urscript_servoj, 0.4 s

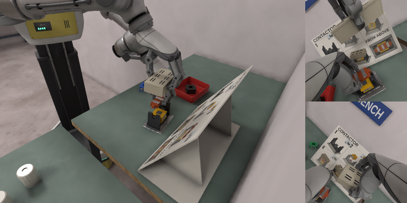R joints 96 8 -61 32 -107 62 -165, 777 181 250, 0 0 -100, 87 48 0, 51, tips 13 15 134, 25 83 136, 7 83 135, -11 84 131. L joints 44 37 -38 106 23 -101 77, 702 231 114, 3 -6 -100, -88 -47 0, 24, tips 15 -30 134, 25 -70 136, 7 -70 135, -11 -46 60. Torso joints 740. Camera 1140 -105 515, -66 46 -60, 55 84 4
servoj([1.6712, 0.1420, -1.0658, 0.5627, -1.8701, 1.0813, -2.8802]) # right
rq_move(129) # right
set_thumb([0.013, 0.015, 0.134]) # right
set_index([0.025, 0.083, 0.136]) # right
set_middle([0.007, 0.083, 0.135]) # right
set_ring([-0.011, 0.084, 0.131]) # right
servoj([0.7733, 0.6490, -0.6705, 1.8512, 0.3977, -1.7565, 1.3358]) # left
rq_move(195) # left
set_thumb([0.015, -0.030, 0.134]) # left
set_index([0.025, -0.070, 0.136]) # left
set_middle([0.007, -0.070, 0.135]) # left
set_ring([-0.011, -0.046, 0.060]) # left
set_torso([0.740])

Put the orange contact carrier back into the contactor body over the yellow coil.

servoj([1.6714, 0.1427, -1.0657, 0.5636, -1.8698, 1.0821, -2.8800]) # right
rq_move(166) # right
set_thumb([0.015, 0.054, 0.124]) # right
set_index([0.023, 0.064, 0.132]) # right
set_middle([0.006, 0.068, 0.130]) # right
set_ring([-0.012, 0.079, 0.130]) # right
servoj([0.7476, 0.6481, -0.6773, 1.8314, 0.3720, -1.7015, 1.3351]) # left
rq_move(231) # left
set_thumb([0.017, -0.056, 0.125]) # left
set_index([0.023, -0.055, 0.131]) # left
set_middle([0.006, -0.059, 0.130]) # left
set_ring([-0.011, -0.045, 0.061]) # left
